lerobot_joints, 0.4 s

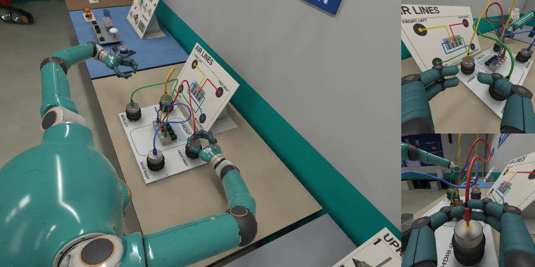R joints 109 31 -102 75 43 44 131, 493 208 914, -18 98 3, 98 18 3, 6, tips 0 -14 130, 12 7 131, -12 10 131. L joints -29 91 29 48 2 91 165, 365 656 965, 68 -66 -32, -70 -72 0, 30, tips 0 24 130, 12 -23 131, -12 -23 131. Torso joints 385. Base. Camera 162 -477 1668, 33 63 -70, 91 -41 6
{"right_j1.pos": 109.3, "right_j2.pos": 31.1, "right_j3.pos": -102.1, "right_j4.pos": 75.4, "right_j5.pos": 42.6, "right_j6.pos": 43.7, "right_j7.pos": 131.3, "right_grip.pos": 4, "right_thumb_x.pos": 0.0, "right_thumb_y.pos": -13.8, "right_thumb_z.pos": 130.4, "right_index_x.pos": 11.5, "right_index_y.pos": 7.4, "right_index_z.pos": 131.5, "right_middle_x.pos": -11.5, "right_middle_y.pos": 10.5, "right_middle_z.pos": 130.8, "left_j1.pos": -29.3, "left_j2.pos": 91.1, "left_j3.pos": 29.3, "left_j4.pos": 48.2, "left_j5.pos": 2.3, "left_j6.pos": 90.8, "left_j7.pos": 165.0, "left_grip.pos": 24, "left_thumb_x.pos": 0.0, "left_thumb_y.pos": 24.0, "left_thumb_z.pos": 129.7, "left_index_x.pos": 11.5, "left_index_y.pos": -23.2, "left_index_z.pos": 130.5, "left_middle_x.pos": -11.5, "left_middle_y.pos": -23.1, "left_middle_z.pos": 130.5, "t1.pos": 385.2, "forward.pos": 0.0, "left.pos": 0.0, "turn_left.pos": 0.0}

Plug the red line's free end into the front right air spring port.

{"right_j1.pos": 108.1, "right_j2.pos": 30.2, "right_j3.pos": -102.3, "right_j4.pos": 73.9, "right_j5.pos": 42.1, "right_j6.pos": 44.5, "right_j7.pos": 130.8, "right_grip.pos": 0, "right_thumb_x.pos": 0.0, "right_thumb_y.pos": 4.2, "right_thumb_z.pos": 117.3, "right_index_x.pos": 11.5, "right_index_y.pos": -7.4, "right_index_z.pos": 121.4, "right_middle_x.pos": -11.5, "right_middle_y.pos": -4.3, "right_middle_z.pos": 121.9, "left_j1.pos": -29.2, "left_j2.pos": 91.1, "left_j3.pos": 29.2, "left_j4.pos": 48.1, "left_j5.pos": 2.3, "left_j6.pos": 90.8, "left_j7.pos": 165.0, "left_grip.pos": 24, "left_thumb_x.pos": 0.0, "left_thumb_y.pos": 24.5, "left_thumb_z.pos": 129.8, "left_index_x.pos": 11.5, "left_index_y.pos": -23.7, "left_index_z.pos": 130.7, "left_middle_x.pos": -11.5, "left_middle_y.pos": -23.0, "left_middle_z.pos": 130.7, "t1.pos": 385.2, "forward.pos": -0.1, "left.pos": 0.0, "turn_left.pos": 0.0}
